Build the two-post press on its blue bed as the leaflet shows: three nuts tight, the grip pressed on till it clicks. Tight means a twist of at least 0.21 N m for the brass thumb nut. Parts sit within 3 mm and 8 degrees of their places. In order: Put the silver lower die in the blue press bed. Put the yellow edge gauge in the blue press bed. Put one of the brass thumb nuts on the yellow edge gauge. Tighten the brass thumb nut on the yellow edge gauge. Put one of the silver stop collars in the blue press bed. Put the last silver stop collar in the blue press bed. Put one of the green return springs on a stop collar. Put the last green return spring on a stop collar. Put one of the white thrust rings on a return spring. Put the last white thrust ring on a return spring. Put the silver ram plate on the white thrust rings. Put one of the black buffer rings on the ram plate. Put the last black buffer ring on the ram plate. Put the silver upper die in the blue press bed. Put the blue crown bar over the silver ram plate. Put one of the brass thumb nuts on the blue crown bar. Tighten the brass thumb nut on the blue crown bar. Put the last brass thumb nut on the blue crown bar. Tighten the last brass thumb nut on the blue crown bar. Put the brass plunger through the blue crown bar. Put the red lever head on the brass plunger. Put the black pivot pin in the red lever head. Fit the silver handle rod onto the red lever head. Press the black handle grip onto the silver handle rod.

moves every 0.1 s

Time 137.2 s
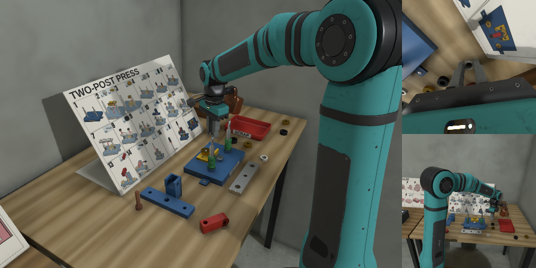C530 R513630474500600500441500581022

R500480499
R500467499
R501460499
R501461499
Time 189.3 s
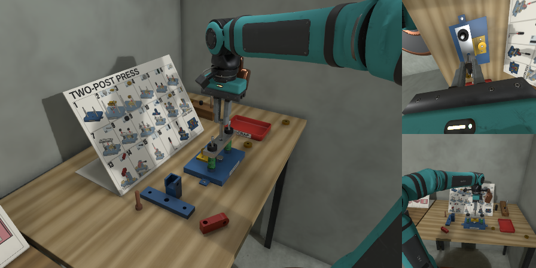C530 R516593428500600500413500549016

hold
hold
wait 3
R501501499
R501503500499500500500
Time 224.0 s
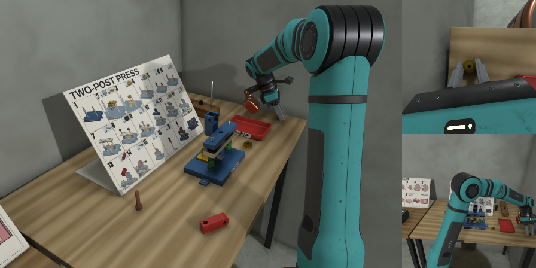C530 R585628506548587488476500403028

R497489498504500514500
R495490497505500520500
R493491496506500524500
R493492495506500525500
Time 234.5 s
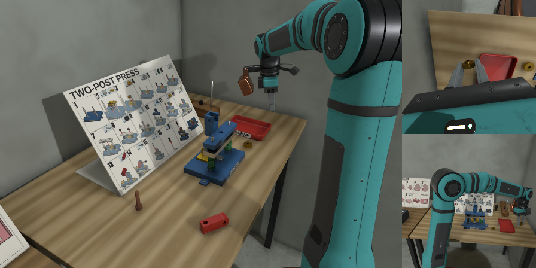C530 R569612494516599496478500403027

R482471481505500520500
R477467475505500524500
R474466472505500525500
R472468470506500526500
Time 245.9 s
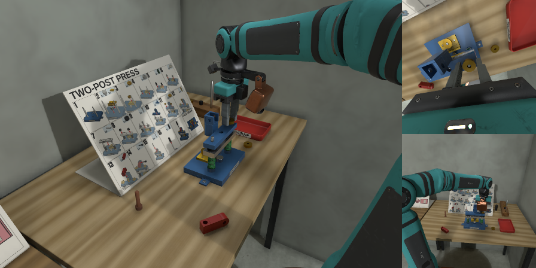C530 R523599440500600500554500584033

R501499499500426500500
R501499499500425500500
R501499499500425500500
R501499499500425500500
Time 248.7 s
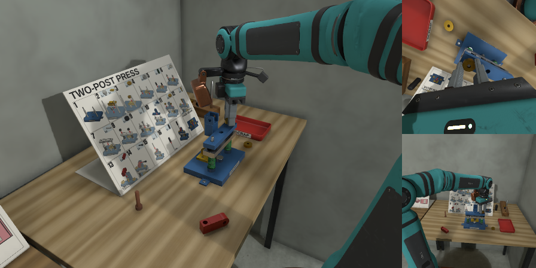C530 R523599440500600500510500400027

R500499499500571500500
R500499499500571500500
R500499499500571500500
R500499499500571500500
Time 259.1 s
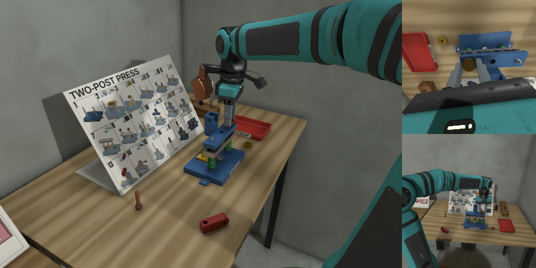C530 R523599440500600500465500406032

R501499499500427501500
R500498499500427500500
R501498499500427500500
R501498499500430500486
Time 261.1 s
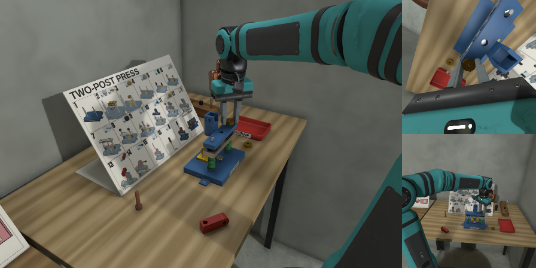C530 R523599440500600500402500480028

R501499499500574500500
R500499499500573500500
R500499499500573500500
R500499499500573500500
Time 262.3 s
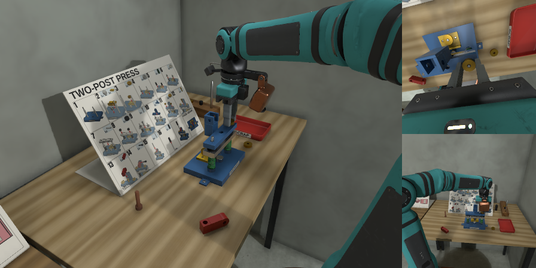C530 R524599440500600500554500584028

hold
hold
hold
hold
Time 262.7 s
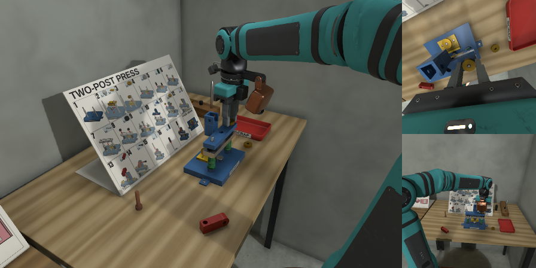C530 R524599440500600500563500578028

R500499500500499500515
R500499500500494500504
R501499499500475500500
R501499499500453501500
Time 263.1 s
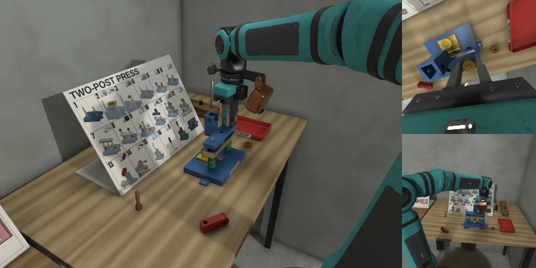C530 R523599440500600500558500582032

R501499499500436501500
R501499499500428500500
R501499499501425500500
R501499499501424500500
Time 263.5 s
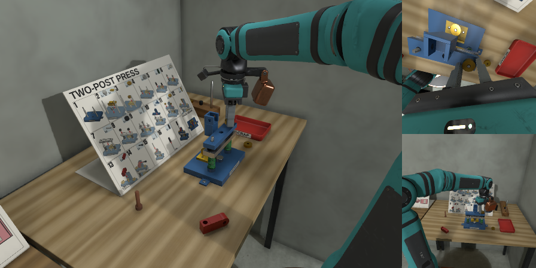C530 R523599440500600500489500599032

R501499499500424500500
R501498499500424500500
R500498499500424500500
R500499499500424501500
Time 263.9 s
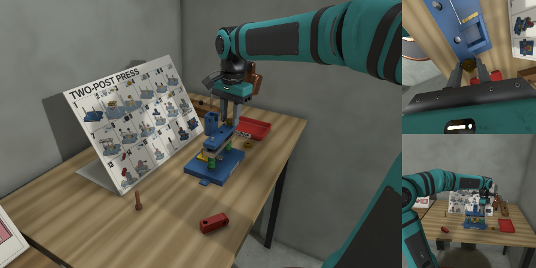C530 R523599440500600500419501559032

R501499499500424501500
R501499499500424501500
R501499499501424500500
R501499499501424500500
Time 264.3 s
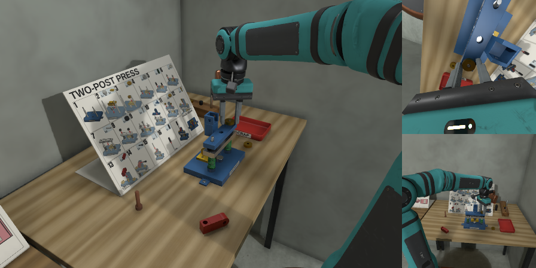C530 R523599440500600500402500480032

R501499499500424500500
R501499499500424500500
R501499499500424501500
R500499499500424501500
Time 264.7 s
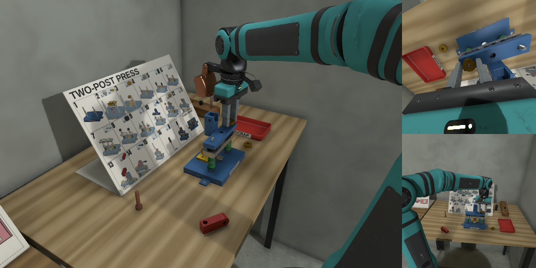C530 R523599440500600500449500414032

R501498499500424500500
R501498499500424500500
R501498499500424500500
R501499499500424500500
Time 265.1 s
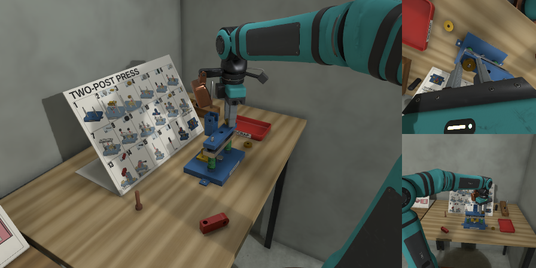C530 R524599440500600500529500404032

R500499499500424500500
R500499499500428500486
R500499499500448500500
R501499500500475500500
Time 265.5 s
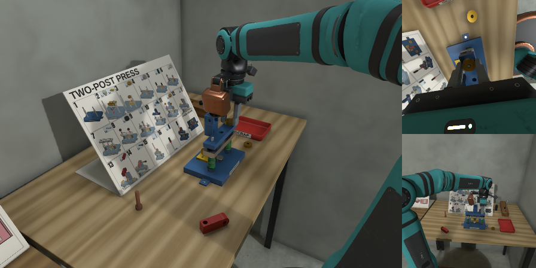C530 R523599440500600500588500452028

R501499500500513500500
R501499500500543500500
R501499500500564500500
R501499500500573500500
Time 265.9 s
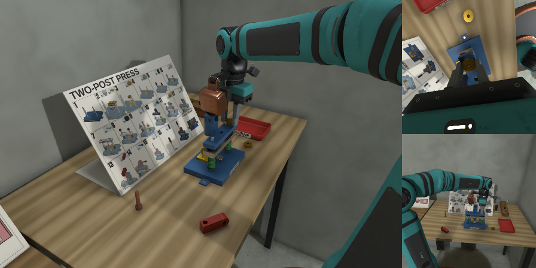C530 R523599440500600500578500437028

R501499499500576500500
R501499499500577500500
R501499499500577500500
R501499499500576500500
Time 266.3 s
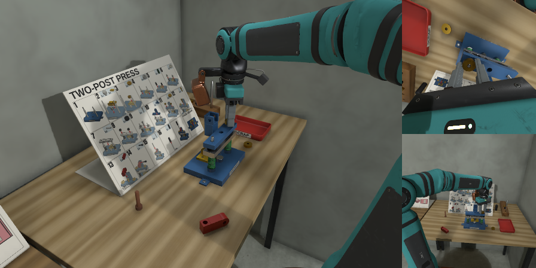C530 R523599440500600500496500400028

R501499499500576500500
R501499499500576500500
R501499499500576500500
R501499499500576500500
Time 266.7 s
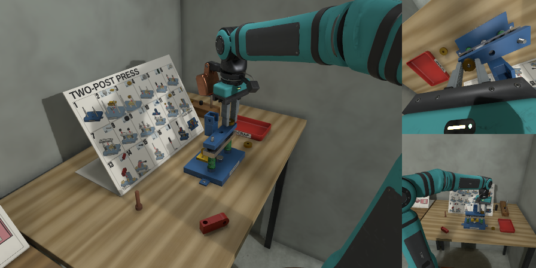C530 R523599440500600500424500435028

R501499499500576500500
R501499499500576500500
R501499499500576500500
R500499499500576501500
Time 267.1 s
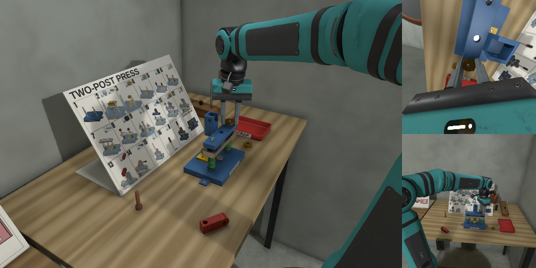C530 R523599440500600500401500512028

R500499499500576501500
R500499499500576500500
R500499499500576500500
R500499499500576500500
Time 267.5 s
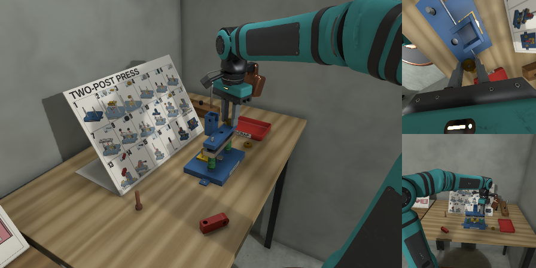C530 R524599440500600500442500581028

R500499499500576500500
R500499499500576500500
R500499499500576500500
R500499499500572500500
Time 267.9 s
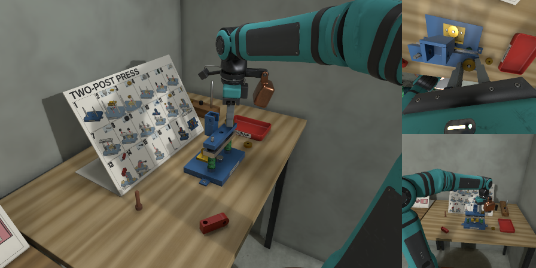C530 R524599440500600500511500599028

R500499499500553500500
hold
hold
hold
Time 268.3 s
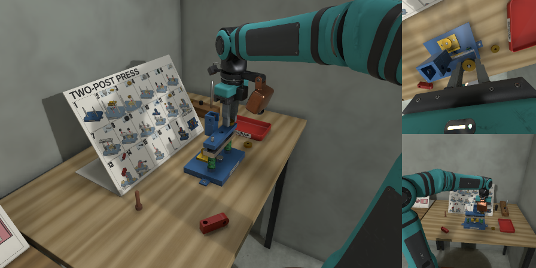C530 R524599440500600500561500579028

hold
hold
hold
hold
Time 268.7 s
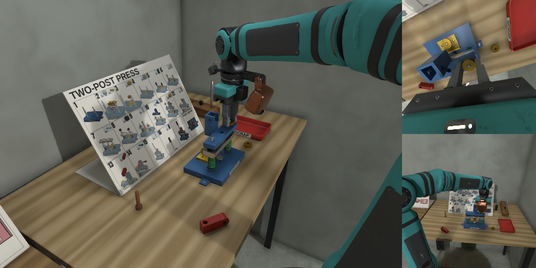C530 R524599440500600500563500578028

hold
hold
hold
hold
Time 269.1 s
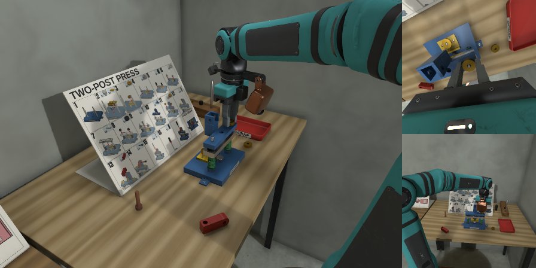C530 R524599440500600500563500578028

hold
hold
hold
hold
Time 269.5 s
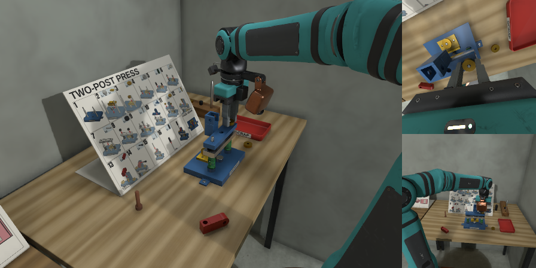C530 R524599440500600500563500578028

hold
hold
hold
hold
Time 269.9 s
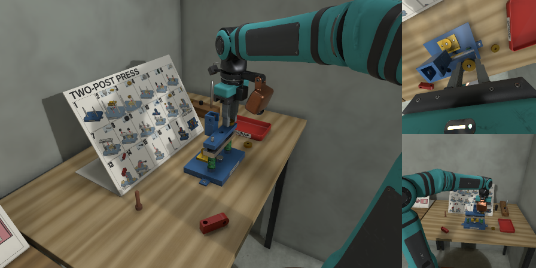C530 R524599440500600500563500578028

R500499500500499501515
R500499500500494501505
R501499499500475501500
R501499499500454500500
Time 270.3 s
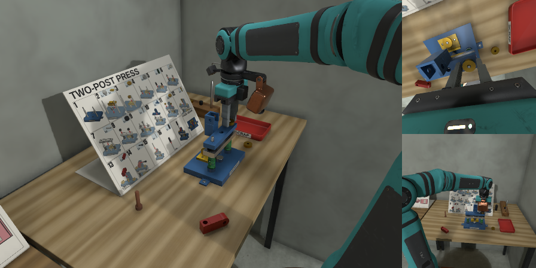C530 R523600440500600500552501585033

R501499499501437500500
R501499499501429500500
R501499499501426500500
R501498499500426500500
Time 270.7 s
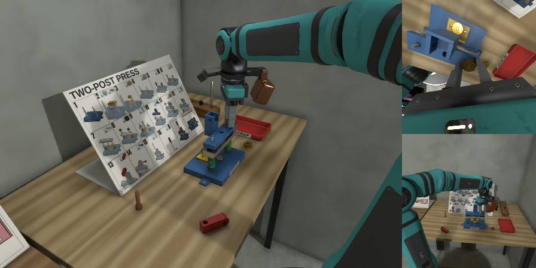C530 R523600440500600500480500598033

R501498499500425500500
R500499499500425500500
R501499499500425500500
R501499499500425500500
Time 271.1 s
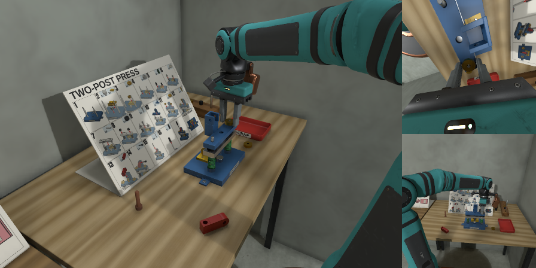C530 R523600440500600500420500561033

R501499499500426501500
R500499499500426501500
R500499499500426501500
R501499499501425501500
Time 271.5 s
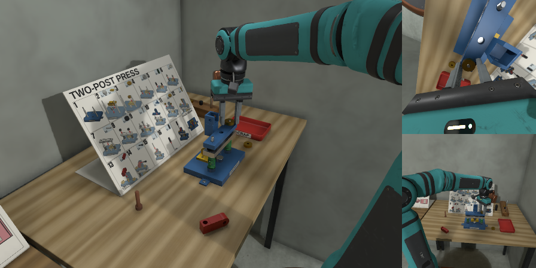C530 R523600440500600499403500474033

R501499499501425501500
R501499499500425500500
R501498499500425500500
R501498499500425500500
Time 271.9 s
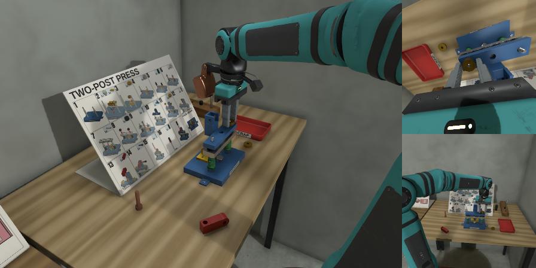C530 R523600440500600500453500412033

R501498499500425500500
R501499499500426500500
R500499499500426500500
R500499499500425500500
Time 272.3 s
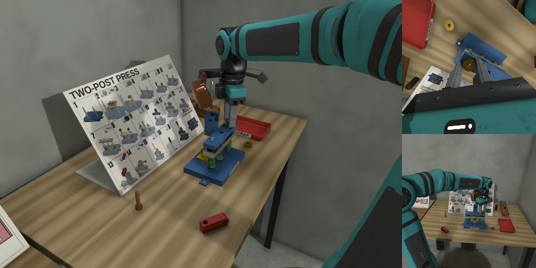C530 R523599440500600500532500405033

R501499499500425500500
R501499499500429500486
R501499499500449500500
R501499499499476500500
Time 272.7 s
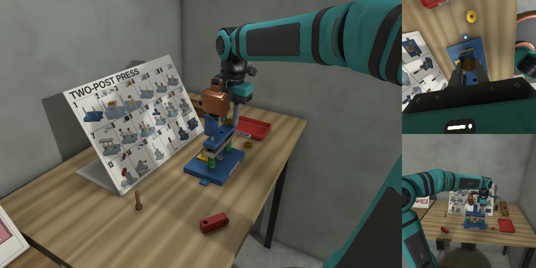C530 R523599440500600500586500448028

R501499499499512500500
R501499500500542500500
R501499500500562500490
R501499500500571500500
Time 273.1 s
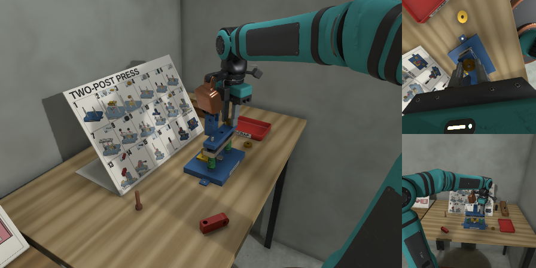C530 R523599440500600500558500418027

R501499500500574500500
R501499499500575500500
R501499499500575500500
R501499499500575500500
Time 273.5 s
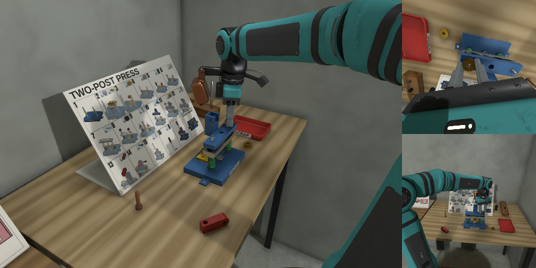C530 R523600440500600500490500400027

R501499499500575500500
R501499499500575500500
R501499499500574500500
R501499499500574500500
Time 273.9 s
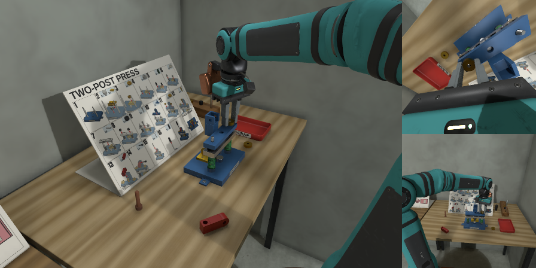C530 R523600440500600500415500447027

R501499499500575500500
R501499499500575500500
R501499499500575500500
R501499499500575500500
